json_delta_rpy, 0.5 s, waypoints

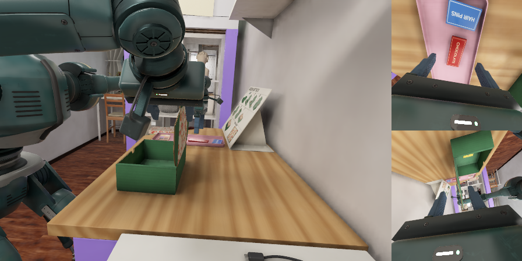R 533 -140 224, -12 81 -57, -99 -15 0, 52. L 484 440 69, -2 0 -100, -3 -100 0, 94. Base. Camera 648 -515 285, -18 96 -23, 98 20 5

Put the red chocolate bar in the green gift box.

{"right": {"position": {"x": 0.0, "y": 0.1, "z": 0.1}}, "left": {"position": {"x": 3.1, "y": 2.7, "z": -55.1}, "rotation": {"roll": 0.0, "pitch": 0.0, "yaw": -1.0}, "grip": 0.49}, "base": {"forward": 0.1, "left": 0.1, "turn_left": 0.0}}
